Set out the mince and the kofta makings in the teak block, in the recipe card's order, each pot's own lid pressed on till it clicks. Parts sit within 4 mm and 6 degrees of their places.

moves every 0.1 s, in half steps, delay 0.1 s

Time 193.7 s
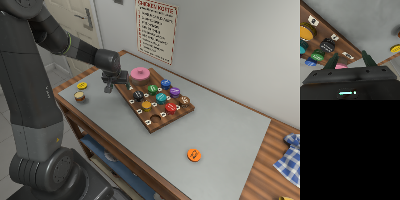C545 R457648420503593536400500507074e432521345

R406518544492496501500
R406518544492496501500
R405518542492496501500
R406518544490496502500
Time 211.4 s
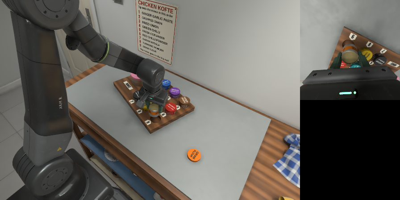C545 R509651382507599515411499545048e455523339

hold
hold
hold
hold
hold
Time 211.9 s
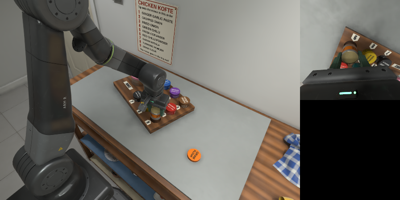C545 R509654382507599515411500545048e456524340

R497498499
hold
R497498499
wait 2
R498512501
R498526501
R498532501
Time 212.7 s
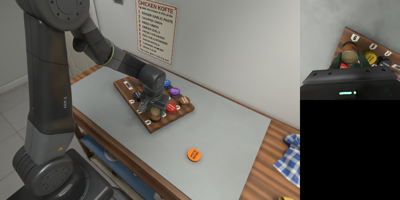C545 R509656382507599515411500545048e457525342

R497530499
R497526499502502499500
R499524498502502499515
R499514498500500500500
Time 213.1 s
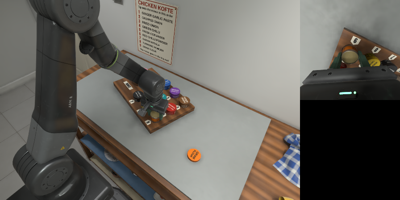C545 R509663382508598516411500545049e461527346

hold
hold
hold
hold
R497482499
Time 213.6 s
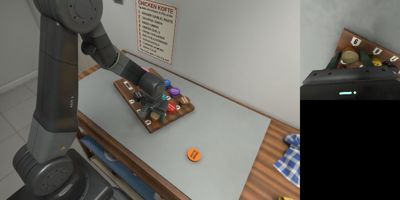C545 R509663383508599515411500545063e461528347

R498462496
R508438488500502500500
R520430476498508501511
R541454455498514501500
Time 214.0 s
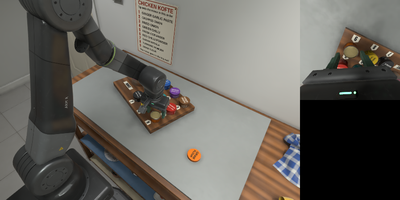C545 R511652380508599515412500547063e456523339

R557490436496520502500
R565512425496524502500
R568518426496524502500
R567518424496524502500
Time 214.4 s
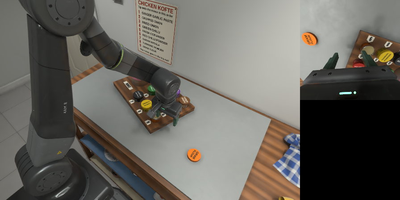C545 R526653364508599511422500562074e463524335

R567518424496524502500
R567518424496524502500
R565518425495524502500
R563520426497524503500
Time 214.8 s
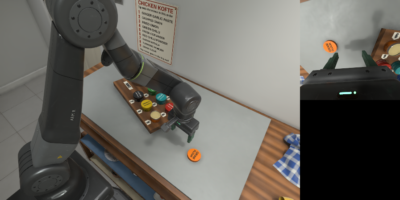C545 R538657349508599507433500574074e474528331

R560520432497522503500
R542524451496516502500
R523524472497508499500
R508514488
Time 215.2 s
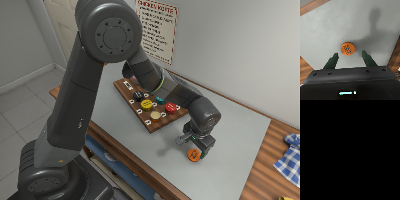C545 R548662338507600505442500581074e484533328

hold
hold
hold
R498500501
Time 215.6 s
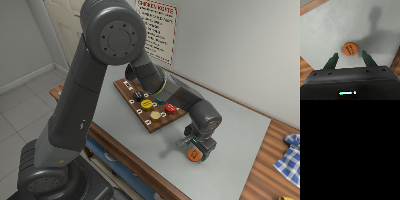C545 R548662338507600505442500581074e484533328

hold
R498508501
R498522501
R498534501
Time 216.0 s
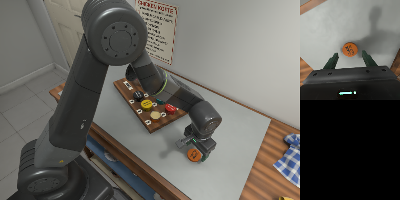C545 R548666338507600505442500581074e486534329

R498536501
R497528499500500500469
R497514499
R497504499
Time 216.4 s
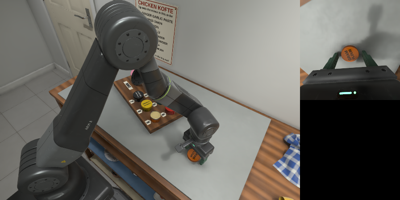C545 R548671338507600505442500581065e490538331

hold
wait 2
R498496501
R498492501
R498482501
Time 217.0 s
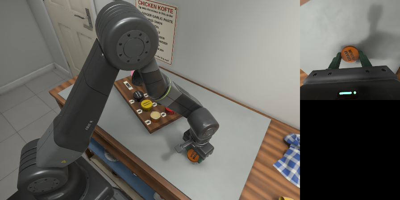C545 R548671338507600505442500581055e490537331

R497472499
R497464499
R497462499
R496470500
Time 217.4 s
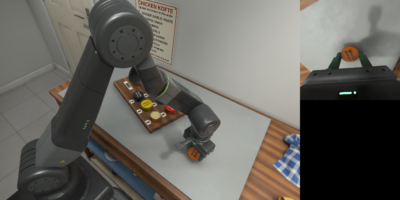C545 R549665338507600505442500581055e486534329

hold
R497496499
hold
hold
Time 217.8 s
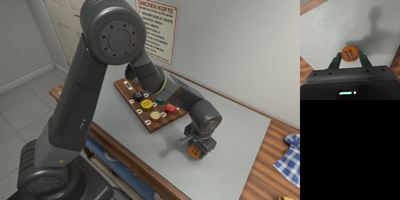C545 R548662338507600505442500581055e484533329

R490486507
R481472517500496500500
R462464539500488500500
R446464557500480500500
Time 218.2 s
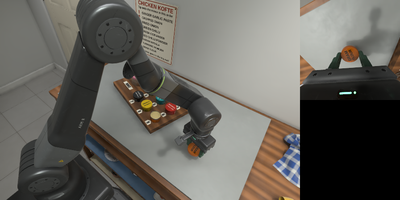C545 R545658342506600505439500579055e480530329

R434470569500478500500
R429478573500476500500
R428484575502476499500
R430486575503476501500
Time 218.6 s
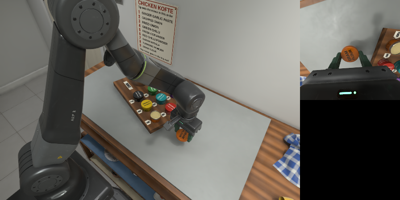C545 R531653358506600506426501567055e468526334

R429488573501476502500
R430488575501476502500
R429492573500476500500
R433496567500478500500
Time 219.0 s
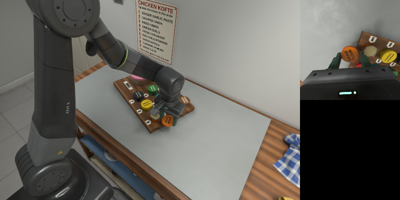C545 R518651372505600507417500555055e459524338

R448504551503482501500
R467508534503488501500
R485506515
hold
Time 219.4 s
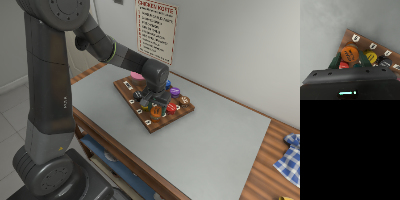C545 R509652382504600508411500545055e456524342

hold
hold
R500512500
R499526498
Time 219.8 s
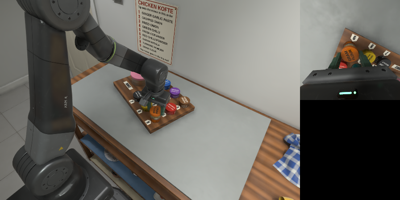C545 R509653382504600508411500545055e457525342

R499530498
R499526498
R497522499
R497522497
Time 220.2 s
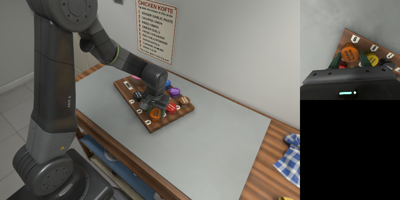C545 R509659382504600508411500545055e460527346

hold
hold
R497500499
R497490499
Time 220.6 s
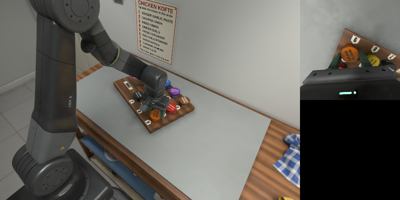C545 R509659382504600508411500545055e460527346

R499488498
hold
hold
hold
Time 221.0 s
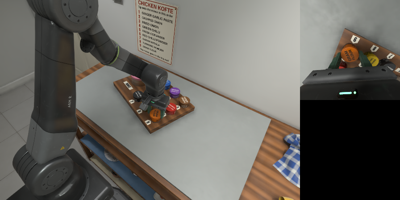C545 R509658382504600508411500545055e459527345

R497504499
R497510499500500500514
R499508498
hold
hold
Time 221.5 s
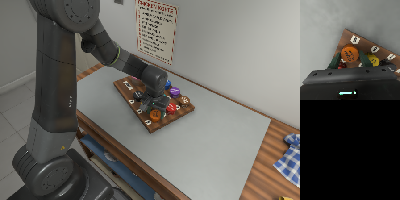C545 R509659382504600508411500545069e460527346

hold
hold
R497480499
R497460499500500500540
R499432498500500500540
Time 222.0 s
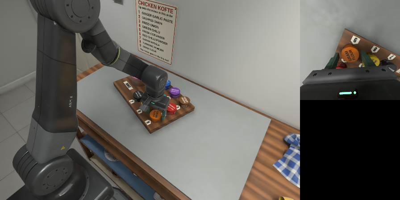C545 R509657382504600508411500545069e458526344

R499412498500500500540
R499402498500500500540
R497406499500500500540
R500426500
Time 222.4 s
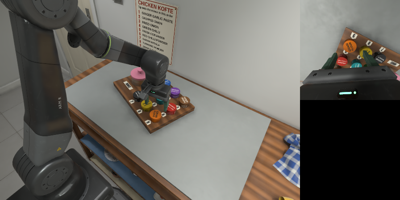C545 R509636382504600508411500545109e449520333

R500448500
R500474500
hold
hold
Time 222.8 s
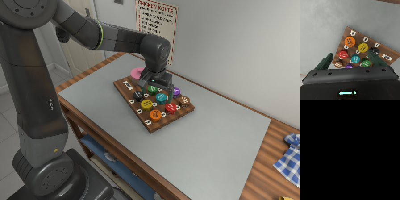C545 R509629382504600508411500545109e447518330

hold
hold
hold
hold
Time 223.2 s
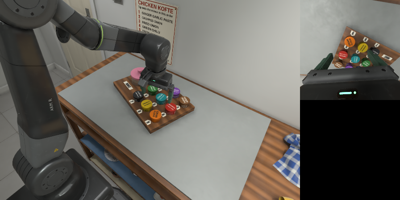C545 R509629382504600508411500545109e447518330

hold
hold
hold
hold
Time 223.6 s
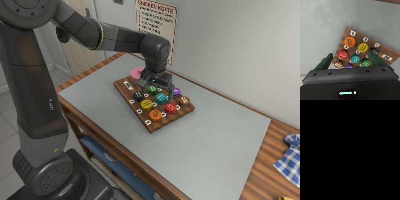C545 R509629382504600508411500545109e447518330

done
